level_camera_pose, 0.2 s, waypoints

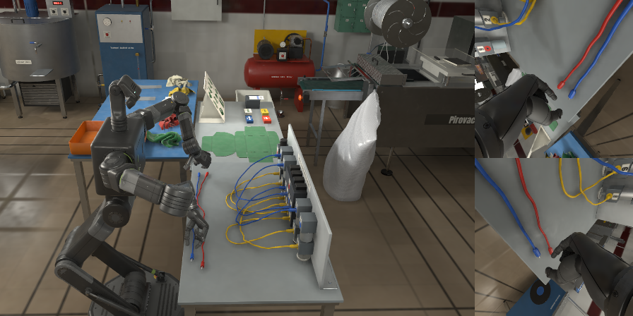R -152 1114 1307, -27 66 -70, 91 41 3, 13, tips 15 27 124, 15 66 125, 6 44 74, -10 40 66, -21 39 59. L -175 1111 1946, -32 66 68, -91 -40 -4, 11, tips 15 -28 125, 16 -65 125, 6 -44 74, -10 -40 66, -21 -39 60. Base. Camera 1181, 1 48 88, 100 -3 0
R462778577473566430591541503013t500500500i500500500m500500500r500500500l500500500 L456778737468566568409460496011t500500500i500500500m500500500r500500500l500500500 B500500500

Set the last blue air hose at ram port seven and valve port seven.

R463781576479568430595532503006t500501500i500499500m499500500r500501500 L456781737475568568405469496003t500496499i500504499m500500501r500500499l500500499 B499500500
